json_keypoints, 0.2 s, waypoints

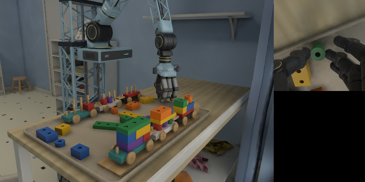R 614 -107 49, 0 0 -100, 88 -48 1, 26, tips 0 -29 177, 30 36 178, 0 20 178, -30 36 178. Base. Camera 1096 -1063 357, -54 80 -26, 82 57 2
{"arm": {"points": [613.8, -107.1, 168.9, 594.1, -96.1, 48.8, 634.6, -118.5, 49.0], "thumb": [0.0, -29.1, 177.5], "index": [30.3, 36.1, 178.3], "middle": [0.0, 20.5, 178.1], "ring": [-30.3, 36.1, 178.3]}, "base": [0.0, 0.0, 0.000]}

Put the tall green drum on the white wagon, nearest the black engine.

{"arm": {"points": [596.9, -126.5, 197.6, 582.9, -120.2, 77.5, 611.9, -133.1, 77.6], "thumb": [0.0, -22.6, 176.6], "index": [30.3, 36.3, 178.2], "middle": [0.0, 6.7, 173.4], "ring": [-30.3, 36.3, 178.2]}, "base": [0.1, 0.0, 0.000]}
